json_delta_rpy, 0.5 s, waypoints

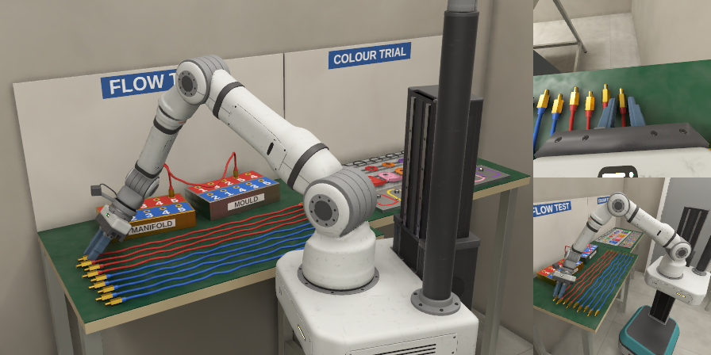R 565 -419 816, 65 18 -74, 27 -96 0, 21. Base. Camera 451 1033 1532, -22 -91 -35, -97 24 -2

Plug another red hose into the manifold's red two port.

{"arm": {"position": {"x": -0.1, "y": -0.1, "z": -0.1}, "rotation": {"roll": -0.1, "pitch": 0.5, "yaw": -0.5}, "grip": 0.00}, "base": {"forward": 0.4, "left": 0.0, "turn_left": 0.0}}
